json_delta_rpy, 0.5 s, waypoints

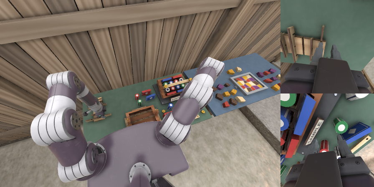R 312 -540 100, 0 0 -100, -72 -69 0, 57. L 372 175 100, -2 -1 -100, -100 0 2, 27. Base. Camera 8 -23 904, 50 -16 -85, -31 -95 0

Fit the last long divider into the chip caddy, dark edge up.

{"right": {"position": {"x": -0.1, "y": -0.1, "z": 0.0}}, "left": {"position": {"x": 21.4, "y": 63.5, "z": -34.6}, "rotation": {"roll": 0.2, "pitch": -0.6, "yaw": 0.3}}, "base": {"forward": -0.3, "left": 0.3, "turn_left": 0.0}}
